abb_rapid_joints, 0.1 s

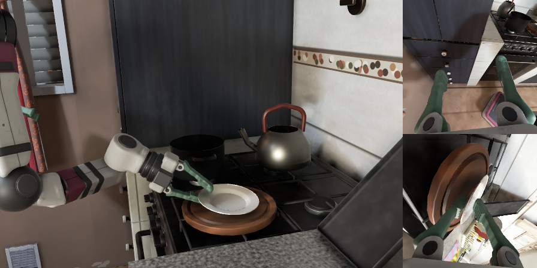R joints -14 17 99 -40 -60 -14, 350 -496 945, 44 -74 -51, 27 -44 86, 16. L joints 9 43 66 -71 65 -64, 488 309 1025, 55 -71 -43, -61 -70 37, 100. Torso joints 886. Camera -336 -926 1326, 81 51 -28, 52 -85 -4
T_ROB_R: MoveAbsJ [-14.0,17.2,99.1,-39.7,-60.1,-13.8], vmax, fine, tool0;
T_ROB_R: g_MoveTo 16.1;
T_ROB_L: MoveAbsJ [9.0,43.1,66.1,-70.7,64.6,-63.7], vmax, fine, tool0;
T_ROB_L: g_MoveTo 100.0;
Set_torso [885.7];

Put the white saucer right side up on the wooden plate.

T_ROB_R: MoveAbsJ [-14.8,15.7,100.2,-40.9,-60.2,-14.3], vmax, fine, tool0;
T_ROB_R: g_MoveTo 16.0;
T_ROB_L: MoveAbsJ [9.0,43.1,66.0,-70.6,64.6,-63.8], vmax, fine, tool0;
